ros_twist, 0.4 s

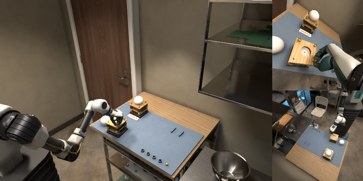R 551 -295 128, 0 0 -100, 84 -55 0, 6, tips 15 35 124, 24 56 126, 6 55 125, -10 43 56, -22 42 51. Base. Camera -408 -855 983, 81 34 -48, 37 -93 -5

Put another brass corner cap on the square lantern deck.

twist: {linear: {x: 0.001, y: 0.001, z: -0.015}, angular: {x: -0.03, y: 0.00, z: 0.00}}
gripper: {position: 0.000}
thumb: {thumb_x: 0.000, thumb_y: 0.000, thumb_z: 0.000}
index: {index_x: 0.000, index_y: 0.000, index_z: 0.000}
middle: {middle_x: 0.000, middle_y: 0.000, middle_z: 0.000}
ring: {ring_x: 0.000, ring_y: 0.000, ring_z: 0.000}
little: {little_x: 0.000, little_y: 0.000, little_z: 0.000}
cmd_vel: {linear: {x: 0.000, y: 0.000}, angular: {z: 0.000}}
